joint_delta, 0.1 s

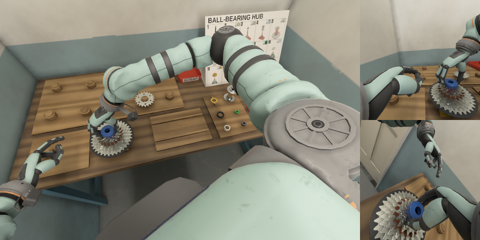R joints 76 46 -81 105 92 -48 11, 428 -8 100, 0 -1 -100, 22 98 -1, 39, tips 14 15 105, 18 65 106, 3 67 106. L joints 0 23 -13 137 50 -71 65, 388 111 137, 17 -68 -71, -98 -5 -19, 0, tips 28 -65 80, 24 -92 101, 4 -34 54. Torso joints 282. Base. Camera 94 -42 578, 41 -34 -84, -58 -81 5

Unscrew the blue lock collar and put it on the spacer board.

R491455541385791376100485t499510498i500491499m501493499 L501500500500500500500500t500500500m500500500 B500500500
